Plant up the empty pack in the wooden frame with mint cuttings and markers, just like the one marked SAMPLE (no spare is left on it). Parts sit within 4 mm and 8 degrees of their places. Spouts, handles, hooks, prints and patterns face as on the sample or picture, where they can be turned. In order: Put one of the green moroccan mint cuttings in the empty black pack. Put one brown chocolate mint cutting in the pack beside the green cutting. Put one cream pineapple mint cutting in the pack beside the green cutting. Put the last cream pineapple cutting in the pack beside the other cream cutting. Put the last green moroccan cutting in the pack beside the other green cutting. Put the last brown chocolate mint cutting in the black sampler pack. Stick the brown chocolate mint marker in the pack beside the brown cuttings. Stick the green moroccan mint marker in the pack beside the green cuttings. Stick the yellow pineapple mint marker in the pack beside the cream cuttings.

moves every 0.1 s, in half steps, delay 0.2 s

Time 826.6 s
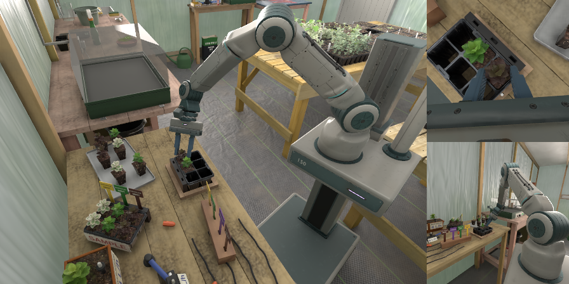C539 R472653420485584448403498525036e541544425

hold
hold
hold
R500488500
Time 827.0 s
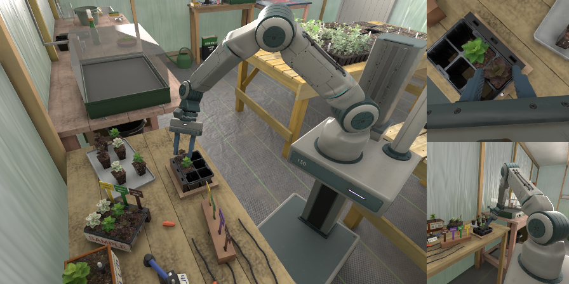C539 R472653420485584448403498525043e541544425

R500466500
R496438499500508500500
R490414498500518500500
R473408494500528500500
R448416486500534500500
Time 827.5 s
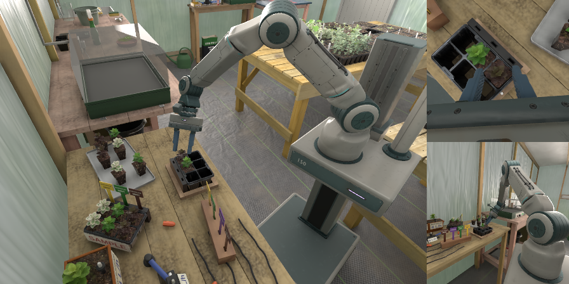C539 R472646420484584448404498527043e544541425

R423438478500536500505
R403460473500536500500
R394482469500534500500
R390494468500532500500
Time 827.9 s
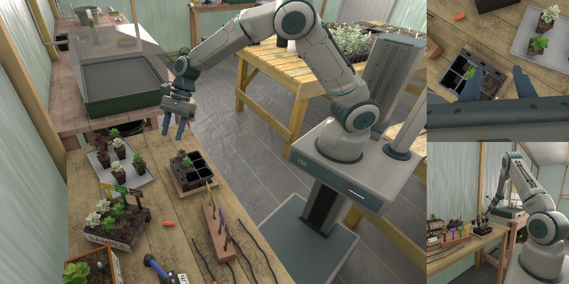C539 R462629417473584453412498548048e549535420

R392506469500532500500
R394514469500532500500
R403532471500530502500
R421556475500526502500
